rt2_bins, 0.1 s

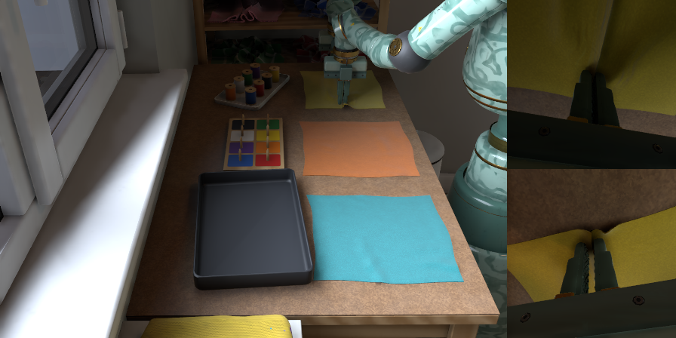R 540 -196 13, 1 0 -100, -91 -40 -1, 8. L 453 -14 14, 1 0 -100, -91 -41 -1, 3. Base. Camera 4 1361 715, 40 -74 -54, -89 -46 -3

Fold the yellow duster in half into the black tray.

0 128 128 129 128 128 128 236 128 128 129 128 128 128 244 128 128 128
